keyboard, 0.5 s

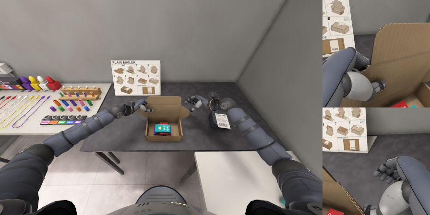R 170 507 468, -74 67 0, 0 -1 100, 57, tips 15 12 124, 21 84 125, 4 84 125, -12 85 122, -27 87 109. L -58 518 449, 74 67 1, -13 16 -98, 0, tips 20 -41 123, 23 -54 125, 6 -50 125, -13 -47 121, -28 -49 110. Base. Head 0 48. Camera 673, 0 74 67, 100 0 0

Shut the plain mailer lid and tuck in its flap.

R> a51 s21 z6 thumb 0 -3 1 L> thumb -3 0 1
